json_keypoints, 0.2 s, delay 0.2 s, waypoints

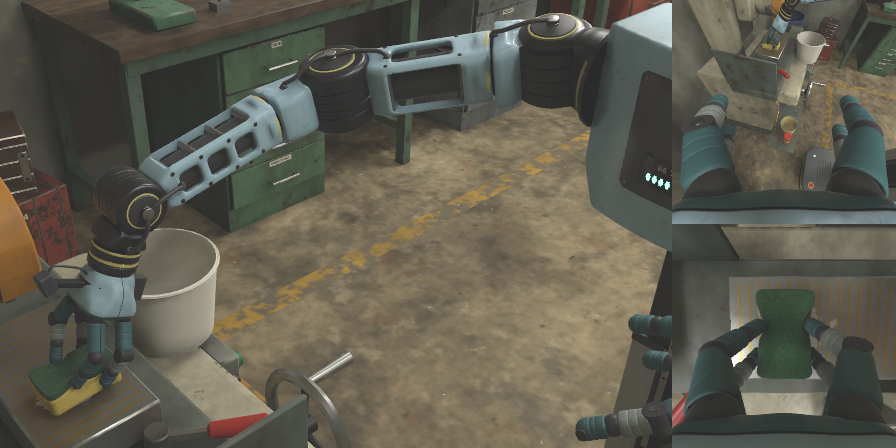R 645 -479 151, 44 0 -90, 1 -100 1, 39, tips 19 -26 131, 19 29 132, -19 31 132, -19 -31 132. L 437 97 384, 20 -85 -48, -97 -25 5, 112, tips 19 66 131, 19 -66 131, -19 -66 131, -19 66 131. Camera 913 276 819, -57 -62 -53, -74 67 1
{"right": {"points": [591.9, -479.1, 258.5, 644.6, -449.7, 150.7, 645.2, -508.6, 151.0], "thumb": [18.6, -26.3, 131.5], "index": [18.6, 28.8, 131.9], "middle": [-18.6, 31.0, 131.7], "ring": [-18.6, -30.7, 131.8]}, "left": {"points": [413.2, 199.9, 441.7, 373.7, 80.6, 387.4, 500.9, 114.2, 381.0], "thumb": [18.6, 66.1, 131.0], "index": [18.6, -66.2, 131.0], "middle": [-18.6, -66.2, 131.0], "ring": [-18.6, 66.2, 131.0]}}

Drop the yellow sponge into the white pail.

{"right": {"points": [513.8, -484.4, 295.9, 566.7, -465.0, 187.6, 564.7, -509.0, 187.7], "thumb": [18.6, -23.4, 131.0], "index": [18.6, 24.1, 131.2], "middle": [-18.6, 24.5, 131.4], "ring": [-18.6, -23.6, 130.3]}, "left": {"points": [411.9, 200.1, 442.1, 372.5, 80.8, 387.7, 499.7, 114.3, 381.5]}}
